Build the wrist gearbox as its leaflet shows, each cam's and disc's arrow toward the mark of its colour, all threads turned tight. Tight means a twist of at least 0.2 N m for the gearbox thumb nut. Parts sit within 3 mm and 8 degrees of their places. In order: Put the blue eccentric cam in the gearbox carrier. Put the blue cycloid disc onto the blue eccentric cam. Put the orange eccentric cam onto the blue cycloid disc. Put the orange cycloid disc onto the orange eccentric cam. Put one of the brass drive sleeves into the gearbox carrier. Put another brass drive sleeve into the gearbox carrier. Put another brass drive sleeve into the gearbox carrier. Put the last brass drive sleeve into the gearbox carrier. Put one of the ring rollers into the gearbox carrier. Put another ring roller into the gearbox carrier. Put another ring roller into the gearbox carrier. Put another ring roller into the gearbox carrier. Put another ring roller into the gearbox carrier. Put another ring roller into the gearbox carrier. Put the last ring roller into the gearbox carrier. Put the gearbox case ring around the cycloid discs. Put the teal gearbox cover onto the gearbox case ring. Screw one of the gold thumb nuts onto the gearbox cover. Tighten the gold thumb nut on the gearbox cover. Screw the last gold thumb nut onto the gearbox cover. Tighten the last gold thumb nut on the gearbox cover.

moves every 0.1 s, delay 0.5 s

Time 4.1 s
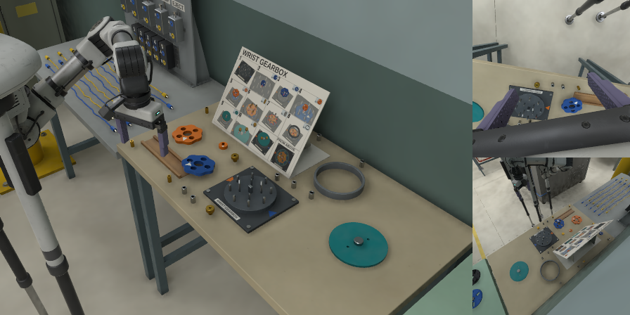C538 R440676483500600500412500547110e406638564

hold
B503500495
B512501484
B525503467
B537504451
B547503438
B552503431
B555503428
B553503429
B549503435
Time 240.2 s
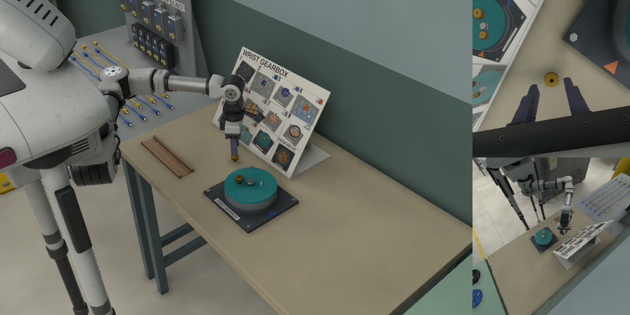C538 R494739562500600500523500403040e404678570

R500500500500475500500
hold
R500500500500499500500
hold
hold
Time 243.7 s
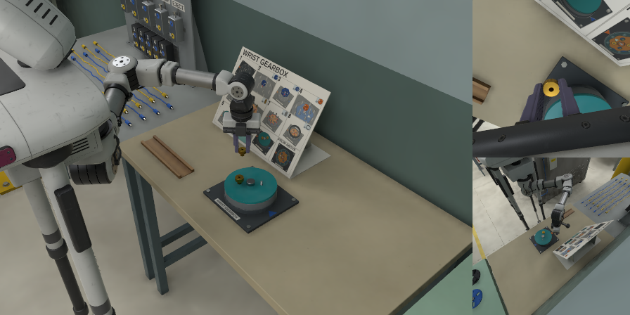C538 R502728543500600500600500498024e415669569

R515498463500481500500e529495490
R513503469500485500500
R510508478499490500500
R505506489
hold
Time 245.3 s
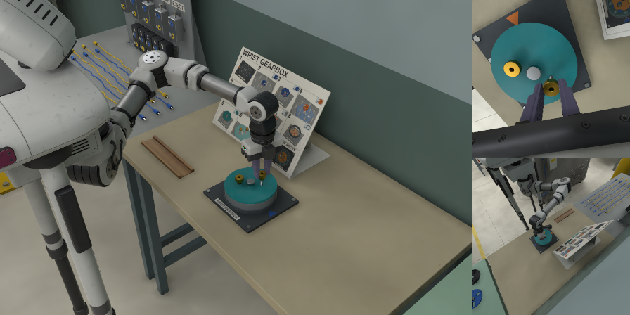C538 R514727515500600500588500548024e437663562

hold
R500502502501523500500
R500502502501546500500
R500502502501559500500
R500502502501560500500
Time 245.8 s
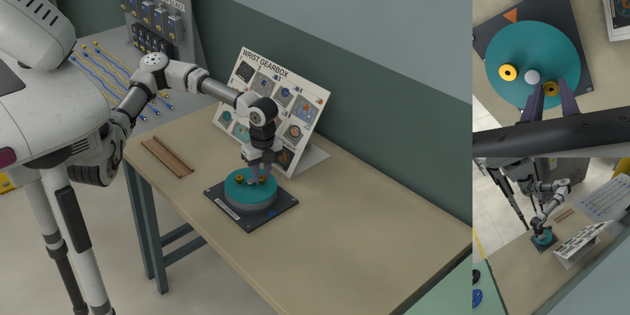C538 R514730514500600500588500548024e437665562

R500502502501561500500
R500502502501561500500
R499502502501561500500e499513503
R499502502500560500500
R499502502500560500500
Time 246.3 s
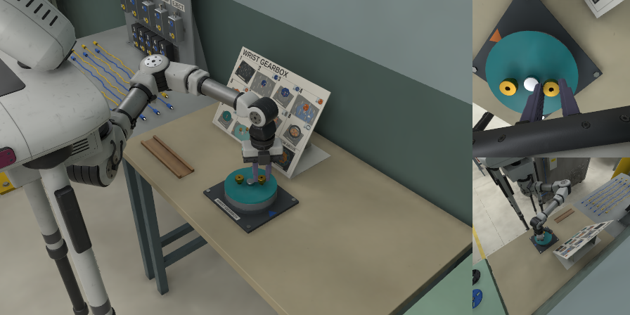C538 R514731514500600500600500490024e438668563

R499502502501561500500
R499502502501561500500
R499501503501561500500
R499501503501561500500
R499501503501561500500
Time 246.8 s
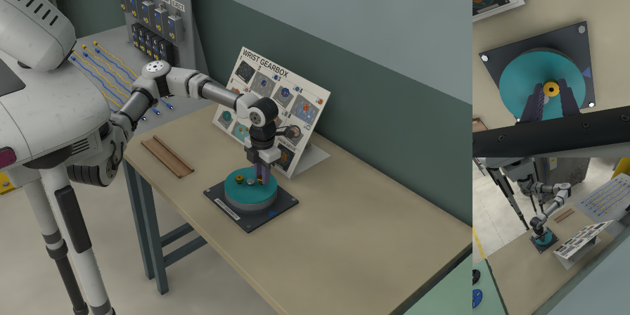C538 R515731514500600500542500409024e438673564

R499501503501560500500
R499501503501560500500
R499501503501561500500
R499501503501561500500e501508500
R500501504501561500500
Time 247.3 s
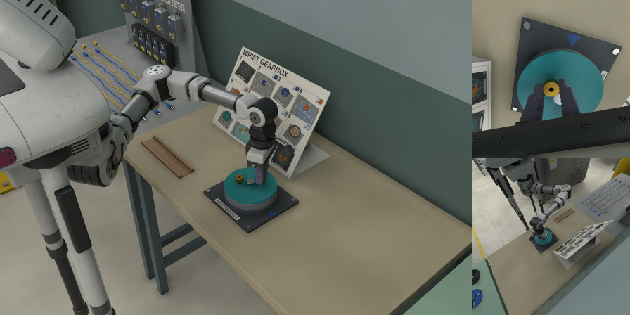C538 R515731514500600499442500419024e438676564

R500501504501560499500
R500501504501560499500
R500501504501561499500
R500501503502561499500
R500501503502561499500
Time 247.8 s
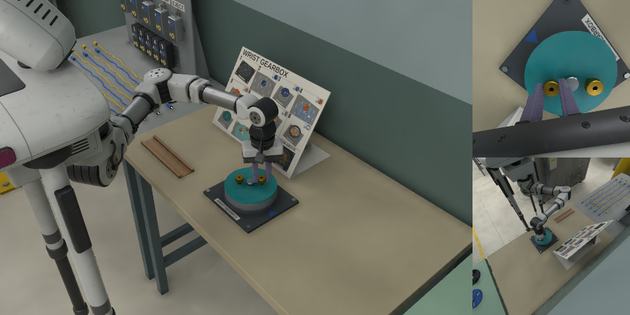C538 R514731514500600499400500509024e439679564

R500501503501560500500
R500501503501557500510
R500501503501537500507
R500501503501516500500
hold
